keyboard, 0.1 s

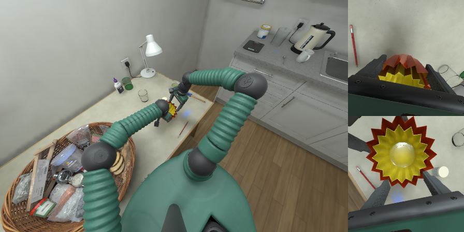R 1 666 518, -30 95 5, -57 -22 79, 82. L -85 686 433, -10 92 37, -83 -29 48, 95. Base. Camera 844, 0 84 54, 100 0 0

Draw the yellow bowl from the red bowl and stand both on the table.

R> a2 f3 L> r1 x5
